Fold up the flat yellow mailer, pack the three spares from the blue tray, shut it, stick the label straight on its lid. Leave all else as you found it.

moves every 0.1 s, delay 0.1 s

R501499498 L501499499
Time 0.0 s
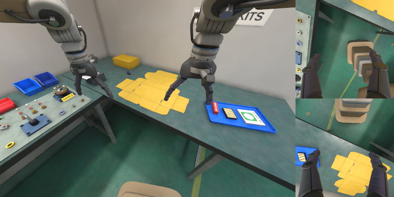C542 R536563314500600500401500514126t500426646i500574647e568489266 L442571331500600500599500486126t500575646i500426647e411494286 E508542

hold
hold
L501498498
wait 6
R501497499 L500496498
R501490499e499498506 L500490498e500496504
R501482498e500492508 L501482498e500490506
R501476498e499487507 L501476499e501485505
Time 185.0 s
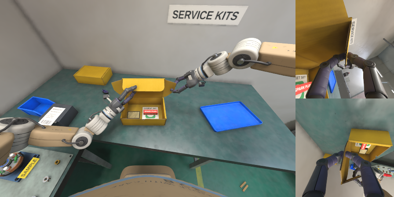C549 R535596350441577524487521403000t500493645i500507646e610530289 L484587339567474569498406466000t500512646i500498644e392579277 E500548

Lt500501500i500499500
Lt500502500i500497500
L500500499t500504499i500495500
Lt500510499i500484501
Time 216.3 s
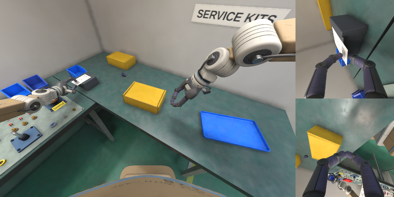C549 R530592323460591514495513401000t500494645i500507647e605511286 L371615385503537593482592464007t500512646i500488647e376557273 E500548

Li500505500
L501497499t500495500i500506500
L501494499t500497498i500506497
L502490499t500491495i500514493e500493502
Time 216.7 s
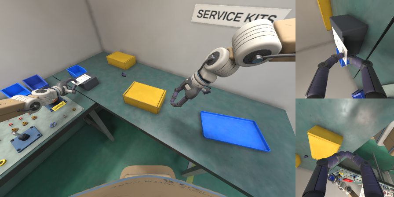C549 R530592323460591514495513401000t500493645i500507646e605511286 L371615385503537593482592464000t500507647i500492648e375557272 E500548

L502485499t500486491i500521487e499489503
L502482499t500485492i500522488e497490500
L502479500i500522488e497490499
L502478501
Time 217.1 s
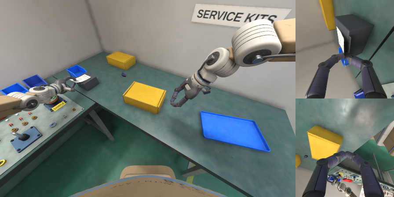C549 R530592323460591514495513401000t500493645i500507646e605511286 L371610385503537593482592464000t500505645i500494646e374553272 E500548

L502476501
L501475499
L500474497
L498475494
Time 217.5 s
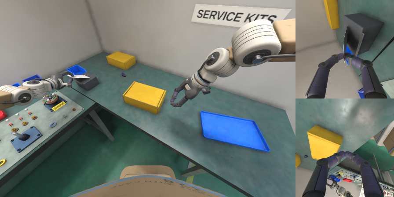C549 R530592323460591514495513401000t500493645i500507646e605511286 L372601386503537593482592464000t500505645i500494646e372548270 E500548

L496478490
L494481487
L496488490
Ri500497498
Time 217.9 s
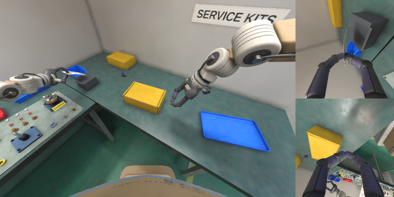C549 R530592323460591514495513401000t500493645i500507646e605511286 L370593382503537593482592464000t500505645i500494646e368544265 E500548

hold
hold
hold
Le503495506
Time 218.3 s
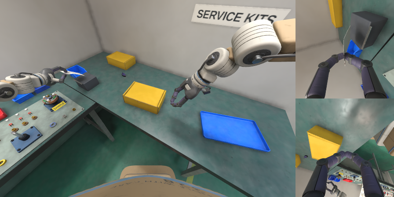C549 R530592323460591514495513401000t500494645i500507646e605511286 L369592382503537593482591464000t500505645i500494646e367543264 E500548

hold
L502497499e503495505
R500500503500501501500 L514499495501499500500
R498500508501503501500 L530499492503498499500
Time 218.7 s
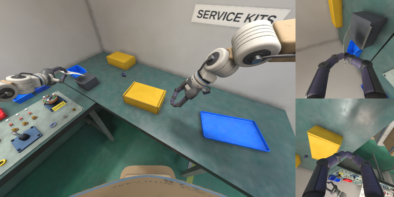C549 R530592323460591514495513401000t500494645i500507646e605511287 L370592381503537593482592464000t500505645i500494646e368541264 E500548

R497500512501504501500t500502499 L544499489504498498500
R496501515502505502500 L553499487505498498500
R495501516502506502500 L557500485505497498500
R495501516502506502500 L558499485505497497500
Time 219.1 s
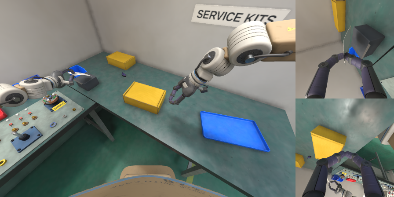C549 R529593329459589518488514402000t500494645i500507646e602513289 L389593377501532595486594469000t500505645i500494646e368543264 E500548

R495501516502506502500 L557500486505498497500
R496501517502506502500 L557500486505498498500
R496501516501506502500 L557500486505498498500e521514527
R496502516501506502500 L557499486505497497500e528515532
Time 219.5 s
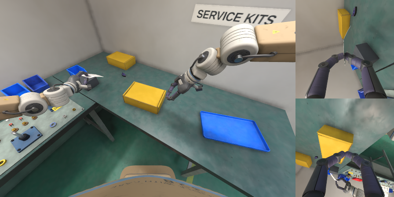C549 R526594337458588523480515403000t500494645i500507646e599515291 L412593372498525597490596475000t500505645i500494646e373548272 E500548

R495501516502506502500 L557500486505497497500e537518537
R495500517502506502500 L557500485505497498500e548517540
R495501516502505502500 L554501486504498499500e556513540
R495501516502505503500 L551502487503498499500e565509538
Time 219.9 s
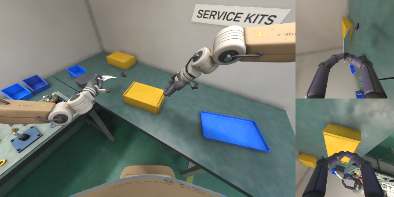C549 R524595343458587527472516405000t500494645i500507646e596516293 L433593367496520598495598480000t500505645i500494646e385553284 E500548

R495501516502506502500 L549503488501499500500e572490536
R496501516502506502500 L547502489499499501500e569479528
R495501516502506502500 L544500490499499501500e554481517
R494501516502506502500 L542501487499499501500e535492506
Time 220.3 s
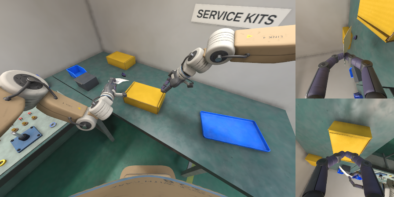C549 R521596352458584533463517409000t500494645i500507646e592520295 L456596362495520598495598480000t500505645i500494646e418548299 E500548

R494501516502506502500 L542502485498500501500e523503503
R494500516502506502500 L541502486497500501500e518515500
R494500516502506502500 L541503487497500501500e519522498
R494500515502505502500 L541503488497500501500
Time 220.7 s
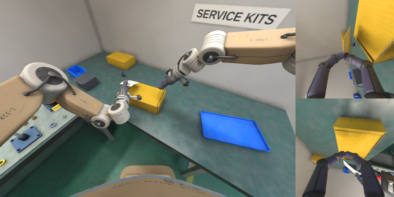C549 R519597359459583538455518413000t500494645i500507646e587522297 L473597357494523597493597477000t500505645i500494646e430550300 E500548

R495501514501505502500 L538503489
R495500512501505502500 L532502491498500501500
R497500507 L520501493
R498499501501501500500 L507499496
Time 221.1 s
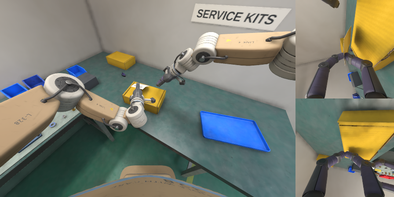C549 R517598365459581542449518416000t500494645i500507646e584524298 L488598354493526596492596474000t500505645i500494646e437556299 E500548

R499498499
hold
hold
hold
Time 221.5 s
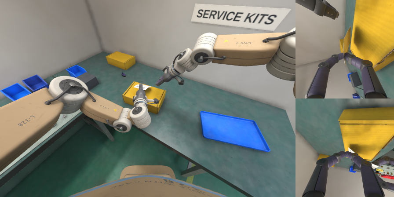C549 R517598366459581543448518417000t500494645i500507646e584524299 L490599353493526596492596474000t500505645i500494646e439557299 E500548

L498499499
R499498498
L498499498
hold
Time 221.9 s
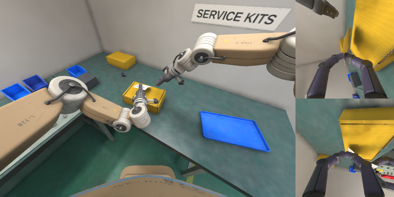C549 R516597366459581543448518417000t500494645i500507646e584524299 L489599354493526596492596474000t500505645i500494646e438557299 E500548

hold
R488504504 L500505499
R475511509 L500512500500501500500
R465518512 L499516500
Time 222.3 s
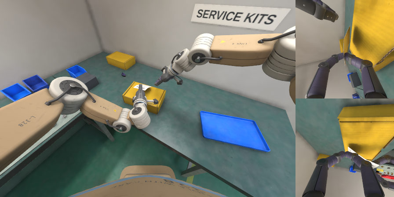C549 R513599367459581543448518416000t500494645i500507646e581525299 L489601354494526596492596474000t500505645i500494646e438558299 E500548

R464520512 L499514499
R469522509 L500508498
R475522505 L500502498
R486516502
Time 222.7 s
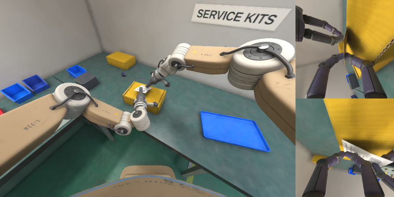C549 R500608372459581542448518416000t500494645i500507646e565533301 L490606354494526596492596474000t500505645i500494646e439562297 E500548

R495509499
R500505497
R500505497
R501504498
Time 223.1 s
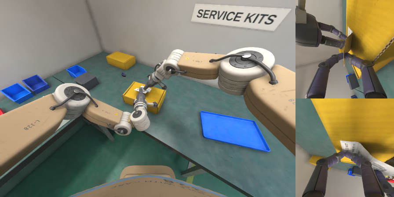C549 R497612372459581543448518416000t500493645i500506645e560538301 L489606354494526596492596474000t500505645i500494646e439562297 E500548

Rt500502499
Ri500499500
Li500522487
Lt500490495i500517491
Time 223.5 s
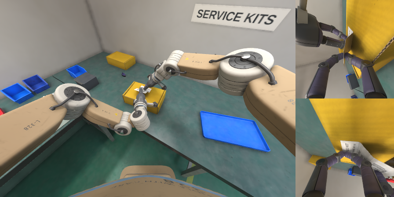C549 R497612373459580543448518417000t500492645i500505644e560538301 L490606354494526596492596474000t500505645i500494646e439563297 E500548

Rt500502499 Lt500497499i500506498
Lt500501500i500499500
Lt500503500i500497500
Ri500500501 Lt500505500i500495500
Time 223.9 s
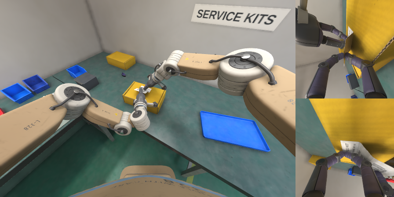C549 R497612373459580543448518417000t500492645i500505644e560538301 L489606354494526596492596474000t500506645i500493646e439563297 E500548

Rt500502499 Lt500510500i500491500
Lt500511501
Lt500510501i500495501
Lt500508501i500498500
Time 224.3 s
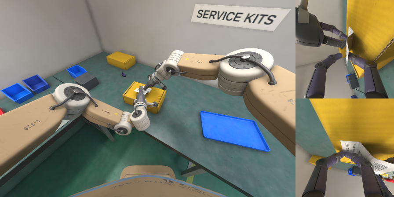C549 R497613373459580543448518417000t500492645i500505645e560538301 L489605354494526596492596474013t500515645i500485646e439563297 E500548

Lt500506501
Rt500502499
hold
L500500499501500500500t500503501
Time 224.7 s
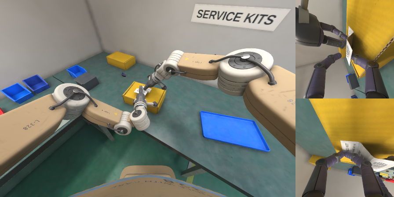C549 R497613373459580543448518417000t500492645i500505645e560538301 L489605354494526596492596473018t500519646i500484646e438563298 E500548

L499499498t500502501
Rt500501499 L499498497t500501501
L499497497
L499497497t500499500
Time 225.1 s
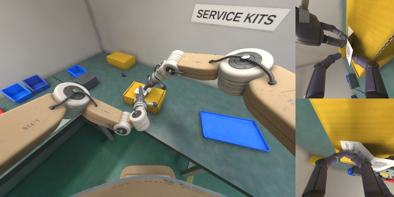C549 R497612373459580543448518416000t500492645i500505644e560538301 L489605354494526596492596474019t500520647i500484646e439562298 E500548

L499497497t500498500
L499497497
L499498497t500498499
L499499497t500498499
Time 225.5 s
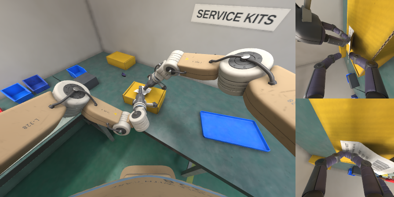C549 R497612373459580543448518416000t500491645i500505644e560538301 L489605353494526596492596474017t500518647i500484646e439560298 E500548

L499499497
L499498497t500497499
L499498497
L499498497t500496499
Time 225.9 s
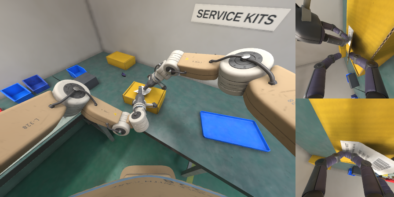C549 R497612373459580543448518416000t500491645i500505644e560538301 L489605353494526597492596474018t500519647i500484646e439560298 E500548

hold
L499498497t500496499
Lt500496498
hold
L499498497t500495498
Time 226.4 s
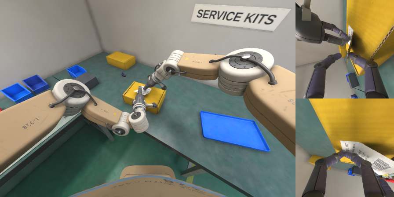C549 R497612372459580543448518416000t500491645i500505644e560538301 L488605352494526597492596474017t500517646i500484646e439559298 E500548

hold
hold
hold
hold
L499498497
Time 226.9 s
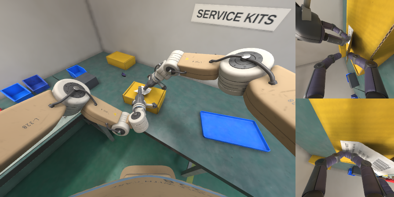C549 R497612372459580543448518416000t500491645i500505644e560538301 L488605352494526597492596474015t500516646i500484646e439559298 E500548

L499498496
Lt500499500
L500499497t500503501
hold
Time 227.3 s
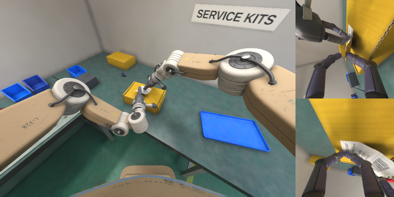C549 R497613373459580543448518417000t500491645i500505644e560538301 L488605352494526597492596474013t500514645i500484646e440558298 E500548

hold
hold
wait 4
L501499499
hold
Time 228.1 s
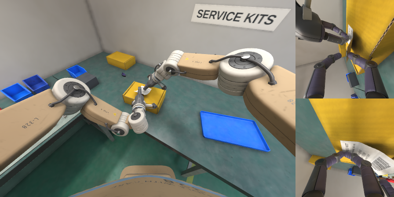C549 R497613373459580543448518416000t500491645i500505644e560538301 L488605351494526596492596474015t500516646i500484646e440558298 E500548

hold
hold
R502495498 L497499494
R502489499 L493499490499501500500
R503489503t500502500 L486496489496501502500
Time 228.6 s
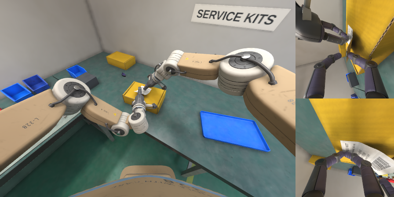C549 R497612372459581543448518416000t500492645i500506645e560537301 L488605350495526596492596474015t500516646i500484646e440556299 E500548

R504494506t500507497i500493496 L478495488492502503500e465493504
R503500504t500497501i500502501 L471500486489502504500e450501501
R501503500t500498501 L467508484487503504500e445512495
R500504499t500497501 L473523486487503504500e454527489
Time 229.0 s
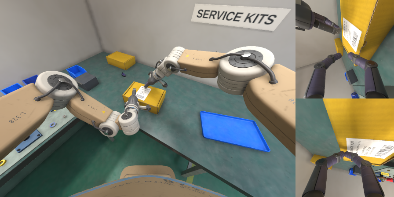C549 R498610375459581543448518416000t500493644i500506645e559537301 L479605346496536593487592464015t500516646i500484646e429554300 E500548

R501504498t500500501i500500501 L482535489488503504500
R501504498t500501500 L492538495491502503500
R502505498t500502500i500498500 L499532501495502502500
Rt500501499i500497499 L503520505498501501500
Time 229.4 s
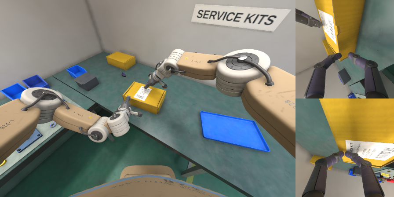C549 R498612375459581543448518416000t500490646i500507646e559539301 L472618342497551586481584449015t500516646i500484646e415567294 E500548

Rt500506496i500490495 L503509506
R503504499t500511494i500484491
Rt500508496i500489494
Rt500501500i500500501
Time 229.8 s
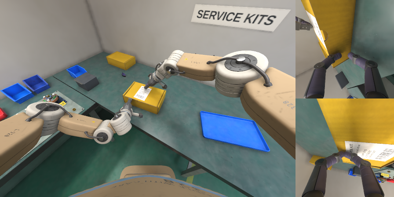C549 R498613375459580543448518416000t500492644i500503644e559540301 L472624344497553585480583448015t500516646i500484646e413575290 E500548

Rt500505498i500494498
Rt500510496i500488494 Li500499501
Rt500511495i500486493
Rt500511495 L502498498
hold
Rt500511495i500485493
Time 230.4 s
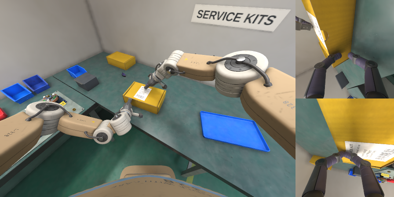C549 R498613375459580543448519417000t500492645i500503644e559540301 L472624344497553585480583448015t500516646i500484647e414575290 E500548

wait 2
R500502494
R497502486t500502501i500501502
R494502479
R492503477t500504500
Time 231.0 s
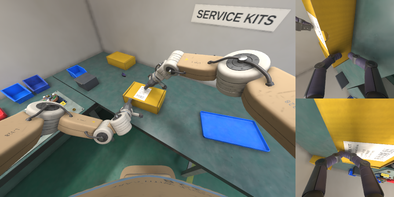C549 R498613373459580544448519417000t500490646i500502644e560539301 L472624344497553585480583448015t500516646i500485646e414575290 E500548

R492503477t500504499i500501501
R491503474t500512494i500494497 Li500497501
R490503473t500522490i500488493
R487503473t500528489i500486492 Li500493502
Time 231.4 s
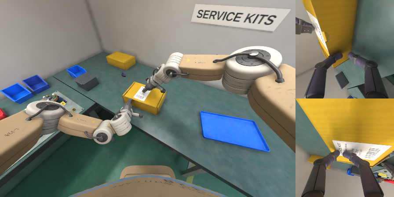C549 R495613366460580545447520418007t500478650i500501645e564537301 L472624344497553585480583448011t500516646i500488645e414575290 E500548

R484502471 Li500490503
R500499499500500500500i500496498 L499499498500500500500i500488504
L500499499i500486505
Li500484505
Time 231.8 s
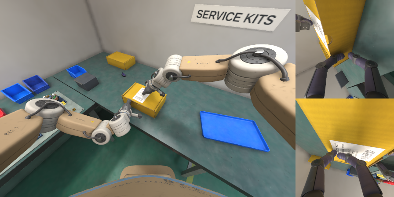C549 R496613364463580547445522419000t500481649i500491639e565537302 L471624343497552585481584449009t500516646i500491644e413573291 E500548

Rt500523490 Li500484505
Li500483505
Li500482506
R489501484498497501500 L504498501i500481506
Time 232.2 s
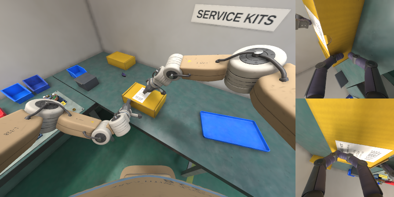C549 R496613364463580547445522419000t500482649i500492639e565536301 L471624343497552585481583448010t500516646i500490644e413573291 E500548

R480502467497496502500i500497499 L505498503500501501500i500480506
R475503458496495502500 L506499504i500478506
R475503459t500534488 Li500476506
R491503479t500523491 Li500479504
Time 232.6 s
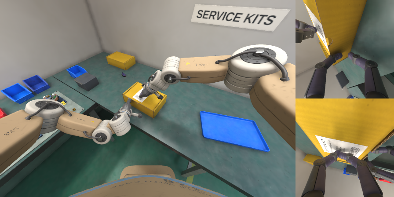C549 R490613354460580544448520417000t500483649i500493640e565536302 L472624344497552585480583448016t500516646i500484647e413574291 E500548

R497503489t500520491
Rt500512495i500503503 L502497500i500487502
Rt500511495i500505503 Li500489502
Rt500512495i500504502 Li500490502
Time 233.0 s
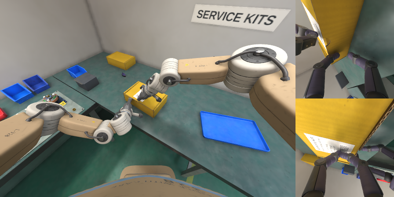C549 R488613351460580544448520417000t500485648i500495641e564536302 L472624345497553585480583448021t500516646i500479648e414576290 E500548

Ri500501501 Li500491501
Rt500511495i500499500 Li500492501
Rt500512495 Li500494501
R501500498t500512494i500497499 L500497497t500510500i500484500
R501496497t500513494i500497498 L498496493i500483500
R501492497t500510495i500499500 L491493492i500484499
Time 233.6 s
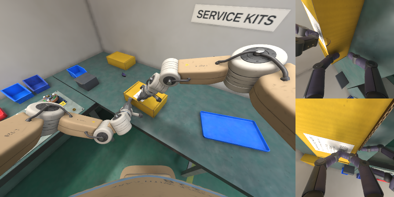C549 R488613350460581543449519416000t500487647i500497641e564536301 L472624344497553585480583448030t500521646i500474648e413574291 E500548

R501489498t500504498i500507503 L483488495
R499491499i500507504 L475484498i500506499
R497495499t500503499 L471480500i500511499
R497500499t500502499i500504502 L470477501i500511499
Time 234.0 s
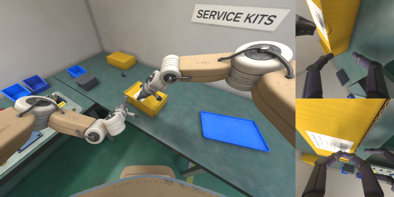C549 R488611350460581543449519416000t500488646i500501642e564534301 L465620343497553585480583448046t500526646i500463647e407569291 E500548

R499503499t500503498i500498499 L470475502
R501504499t500508496i500490495 L472474503i500503500
R501504499t500511495i500486493 L472472504501500500500
R501504499t500508497i500491495 L474471505
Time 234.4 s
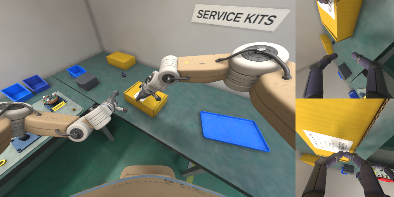C549 R487612350460581543449519416000t500491645i500503643e564535301 L451609345498553585480583448036t500526646i500474647e390573279 E500548

R501505498t500500501i500501500 L474470506
Rt500499500i500502501 L475472506
R501501499t500499500i500502501 L478477505
Rt500504498i500494498 L484484504
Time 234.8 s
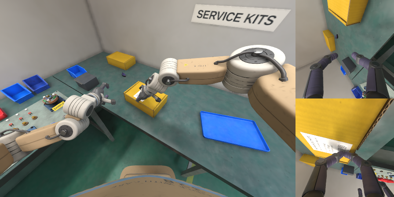C549 R487614350460581543449519416000t500491645i500505644e564536301 L442598347498553585480583448035t500526646i500474647e392588267 E500548

Rt500509496i500487494 L493493502
Rt500511495i500485493
hold
Rt500511496
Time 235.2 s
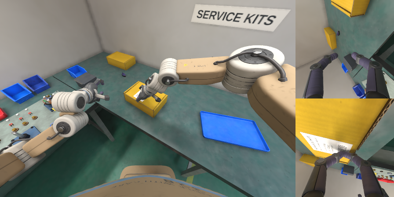C549 R487614350460581543449519416000t500491644i500503643e563537301 L437594348498553585480583448035t500526646i500474647e396594264 E500548

Ri500486494
Rt500512496
Rt500512495i500485493 L503498499
hold
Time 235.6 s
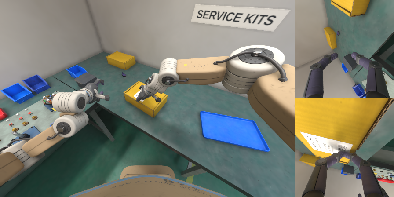C549 R487614350460581543449519416000t500492645i500503644e563536302 L437595348498552585480583448035t500526646i500474647e396594264 E500548

hold
Rt500512495i500484493 L502498498
hold
R501500498i500485493
